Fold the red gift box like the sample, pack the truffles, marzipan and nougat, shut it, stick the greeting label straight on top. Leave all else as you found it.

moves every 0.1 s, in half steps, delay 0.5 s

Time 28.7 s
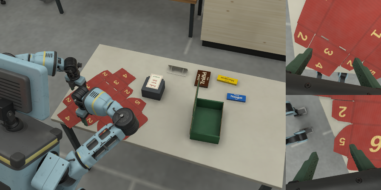C551 R405824474500600500550500587070e463757424 L385824527499600498587500451090e315743512

B494539461
B494539460
B494540459
B494540459
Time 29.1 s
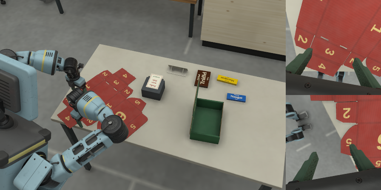C551 R399824472500600500558500581070e454757418 L385824526499600499582500443090e314743518

B494541459
B494541458
B494541458
B494541458
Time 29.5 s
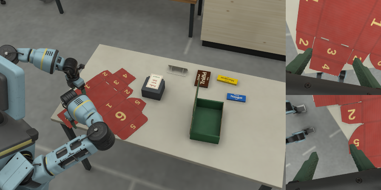C551 R392824470500600500568500574070e440757410 L385824525499600499574500433090e313743526

B494541458
B494541458
B494540459
B494540459
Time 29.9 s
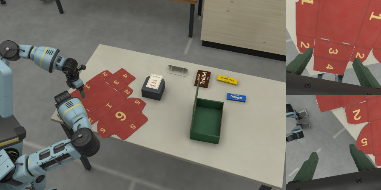C551 R385824469500600500576500565070e424757403 L384824525498600499565500424090e313743534

B494540460
B494539460
B494538461
B494538462
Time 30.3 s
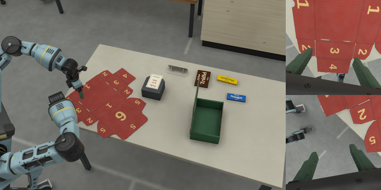C551 R376824469500600500585500553070e404757398 L384824524498600499554500416090e315743545

B494537463
B495536463
B495535464
B495533466
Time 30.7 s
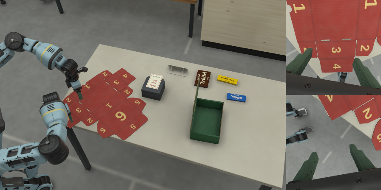C551 R369824470500600500591500542070e388757396 L383824524498600499543500410090e317743552

B495532467
R500500500 B495531468
B495530470
B495528472
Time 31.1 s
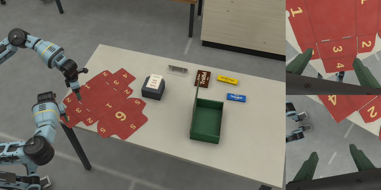C551 R363824471500600500594500533070e377757396 L383823524498600500534500406090e319743558

B496526473
B496525474
B496524476
B496522478
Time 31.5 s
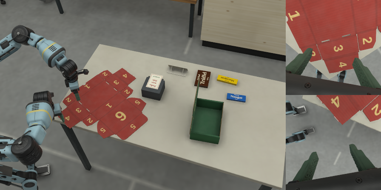C551 R358824473500600500597500524070e363757397 L382824523498600500525500403090e323743564

B497520479
B497518481
B497516483
B497514486
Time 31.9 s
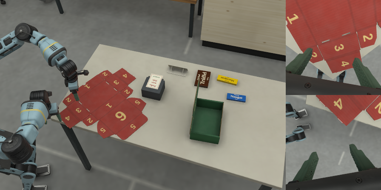C551 R354824475500600500599500516070e353757399 L382824523498600500517500401090e326743568

B498512488
B498510489
B499509491
B499507493
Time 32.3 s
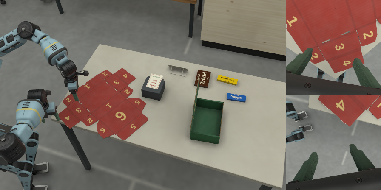C551 R350824477500600500600500509070e343757401 L382824523498600500510500401090e329743572

B499505496
B499502498
hold
B500502498
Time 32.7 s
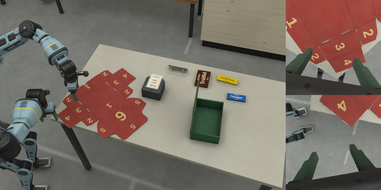C551 R348824478500600500600500506070e339757402 L381824523498600500507500400090e330743574

B501504497
B501506495
B501508494
B501511492
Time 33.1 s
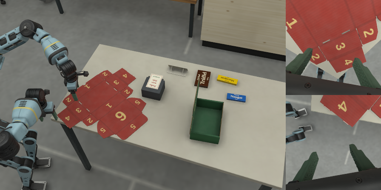C551 R348824479500600500600500505070e337757403 L381824523498600500506500400090e331743575

B501513490
B501515488
B501517487
B502519486
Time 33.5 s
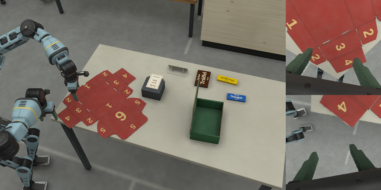C551 R348824479500600500600500504070e337757403 L382824523498600500505500400090e331743575

B502520485
B502522483
B502524481
B503526480
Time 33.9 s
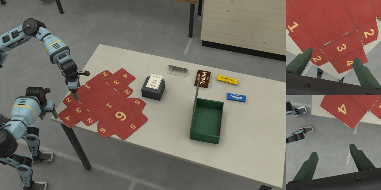C551 R347824482500600500600500501070e334757406 L383824525498600500502500400090e334743578

B503528479
B503529477
B503531476
B503532475
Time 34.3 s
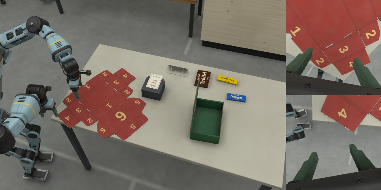C551 R347824486500600500600500495070e329757412 L385824527498600500496500400090e339743584

B504533475
B504534474
B504536473
B504537471
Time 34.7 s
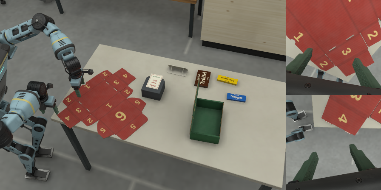C551 R347824492500600500599500488070e324757419 L387824530498600500489500401090e346743589

B504537471
B504538470
B504539470
B504540470
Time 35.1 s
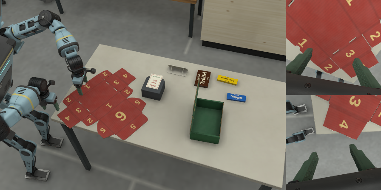C551 R348824498500600500598500481070e319757428 L391824533498600501482500402090e354743596

B504540469
B505540469
B505540469
B505540469
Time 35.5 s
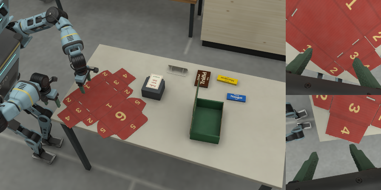C551 R349824505500600500596500472070e314757438 L395824536498600501473500404090e364743602

B504541468
B504540469
B504540469
B505540469
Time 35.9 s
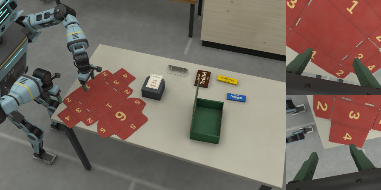C551 R351824513500600500593500463070e310757449 L399824540498600501464500407090e375743607

B505539470
B504538471
B504538471
B504537471
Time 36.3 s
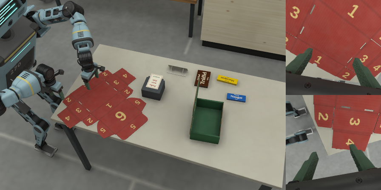C551 R353824520500600500589500454070e306757460 L404823542498600501455500411090e386743612

B504536472
B503535473
B503534474
B503533475
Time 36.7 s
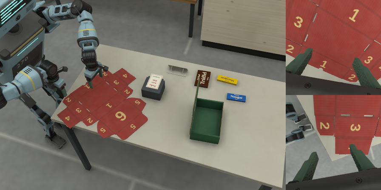C551 R356824526500600500585500447070e304757468 L409824544498600501448500414090e395743615

B504531476
B504530477
B503528478
B502527479
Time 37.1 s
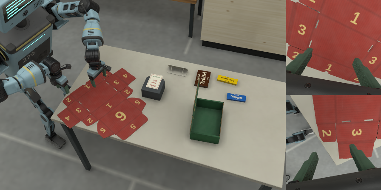C551 R359824532500600500580500440070e303757479 L413824545499600501441500419090e406743617

B502525480
B502523482
B502521484
B502520485
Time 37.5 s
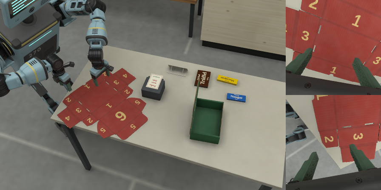C551 R363824537500600500576500435070e303757488 L417824546499600501436500424090e415743618

B502518486
B502516488
B501513490
B501511491
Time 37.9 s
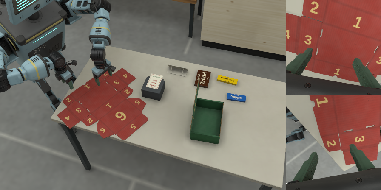C551 R365824541500600500572500430070e303757496 L420824547499600501431500427090e423743619

B501509493
B501508494
B500505496
B500503498
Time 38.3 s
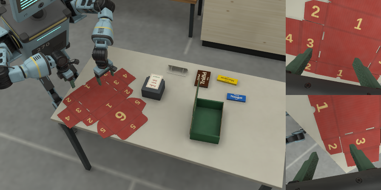C551 R368824543500600500569500427070e303757502 L423824547499600501428500430090e429743619

hold
hold
hold
R496516509500500500460 L497516501
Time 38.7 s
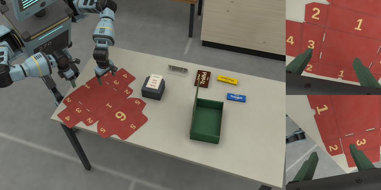C551 R369824544500600500567500426070e303757504 L424824547499600501427500432090e432743619

R489534519500500500460 L494534501
R482558534500498500460 L491562499498500499500
R478574543500498500460 L488584497e508552484
R473588552500498500460 L484596499498498499500e509564482
R473592552 L487594498
